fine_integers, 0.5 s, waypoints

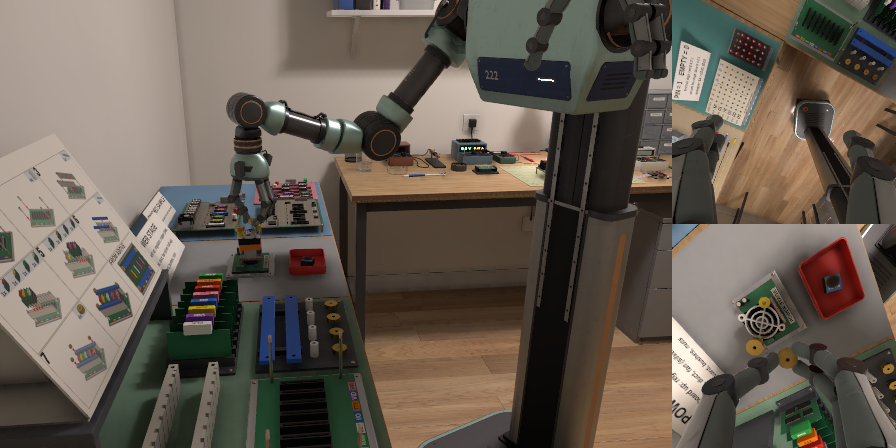R 557 -331 137, 1 0 -100, -62 78 0, 12, tips 0 -13 145, 12 16 146, -12 16 146. L 411 363 495, 0 0 -100, 0 -100 0, 126, tips 0 75 145, 12 -74 147, -12 -74 147. Base. Camera 948 782 526, -45 -83 -33, -88 48 0
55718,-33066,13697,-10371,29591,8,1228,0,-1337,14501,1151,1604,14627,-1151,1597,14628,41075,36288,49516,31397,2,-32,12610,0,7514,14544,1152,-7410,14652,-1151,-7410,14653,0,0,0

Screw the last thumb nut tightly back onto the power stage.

52660,-38516,12636,-19619,24468,49,0,0,-336,14091,1151,831,14354,-1152,825,14355,41056,36195,49549,31407,1,-15,12610,0,7514,14544,1151,-7410,14652,-1152,-7410,14652,-4,-5,2
